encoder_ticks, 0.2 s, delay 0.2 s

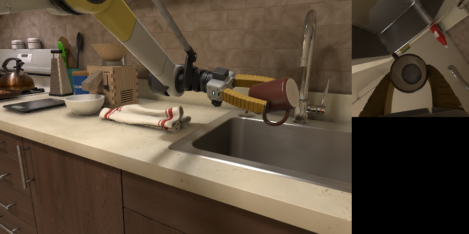R joints -48 75 122 -83 95 -63, 712 374 1044, 68 -72 -13, 69 57 43, 76. Torso joints 169. Camera 330 -176 1152, 22 94 -25, 97 -23 0
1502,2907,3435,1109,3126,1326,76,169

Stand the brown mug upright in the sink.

1548,2771,3389,1388,3059,1382,53,169
